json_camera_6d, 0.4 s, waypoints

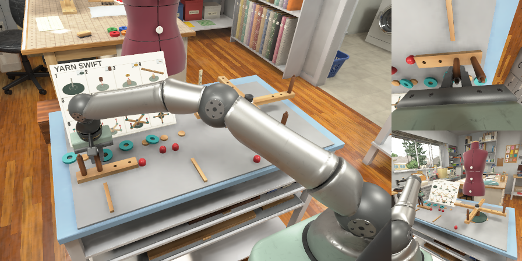R -319 90 883, -11 67 74, -91 23 -35, 17. Base. Camera 714, 5 -78 -62
{"arm": {"position": [-0.319, 0.090, 0.883], "rotation": [0.406, 0.707, -0.579, -0.907, 0.234, -0.350], "gripper": 0.017}, "base": [0.000, 0.000, 0.000]}

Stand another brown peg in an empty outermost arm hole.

{"arm": {"position": [-0.303, 0.048, 0.864], "rotation": [0.414, 0.706, -0.575, -0.903, 0.238, -0.358], "gripper": 0.000}, "base": [0.000, 0.000, 0.000]}
